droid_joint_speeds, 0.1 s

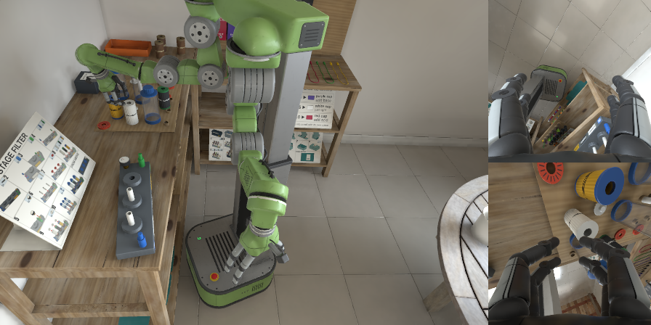R joints 29 -12 85 30 42 -149 144, 388 -453 179, -32 -18 -93, -41 -86 31, 29, tips 19 -23 147, 18 23 147, -18 23 146, -18 -23 146. L joints 73 -42 95 65 107 163 -134, 180 510 222, 0 0 -100, 98 20 0, 126, tips 18 74 147, 18 -74 147, -18 -74 147, -18 74 147. Torso joints 836. Base. Camera 431 861 965, -35 -65 -68, -91 41 8

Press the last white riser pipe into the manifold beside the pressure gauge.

[0.47, 0.22, -0.17, 0.12, -0.34, 0.31, -0.08, 0.77, 0.000, 0.000, 0.000, 0.000, 0.000, 0.000, 0.000, 0.000, 0.000, 0.000, 0.000, 0.000, 0.00, 0.00, 0.00, 0.00, 0.00, 0.00, 0.00, 0.00, 0.000, 0.000, 0.000, 0.000, 0.000, 0.000, 0.000, 0.000, 0.000, 0.000, 0.000, 0.000, 0.000, 0.000, 0.000, 0.00]
